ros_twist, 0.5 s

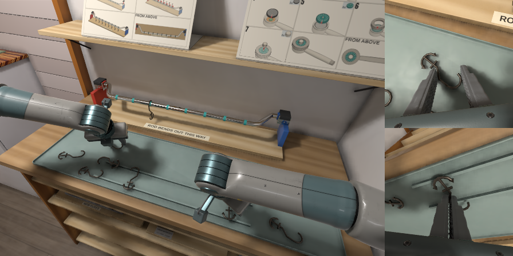R 567 -245 35, 38 -23 -89, 52 85 0, 3. L 696 238 27, 49 24 -84, 44 -90 0, 45. Base. Camera 196 -205 599, 75 20 -63, 28 -96 3

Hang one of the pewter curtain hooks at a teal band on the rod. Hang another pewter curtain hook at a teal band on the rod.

right_twist: {linear: {x: 0.089, y: 0.034, z: 0.062}, angular: {x: 0.28, y: 0.12, z: -1.14}}
right_gripper: {position: 0.000}
left_twist: {linear: {x: 0.103, y: -0.114, z: 0.122}, angular: {x: -1.06, y: 0.09, z: 0.17}}
left_gripper: {position: 0.035}
cmd_vel: {linear: {x: 0.000, y: 0.000}, angular: {z: 0.000}}
